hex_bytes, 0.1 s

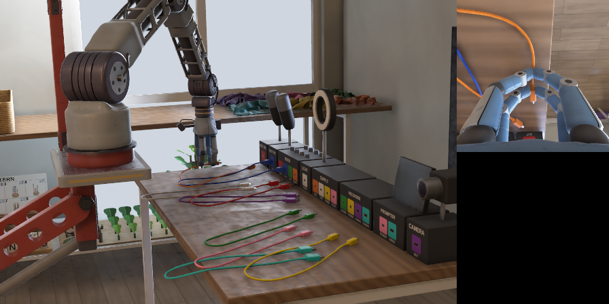R -87 500 2312, 1 100 0, -27 0 96, 0, tips 19 -4 144, 18 5 144, -18 10 146, -18 -11 146. Base. Camera 527, -1 20 98, 100 3 0

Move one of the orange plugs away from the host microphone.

800800821800800800FFF800800800800800800800800800800800800800800800
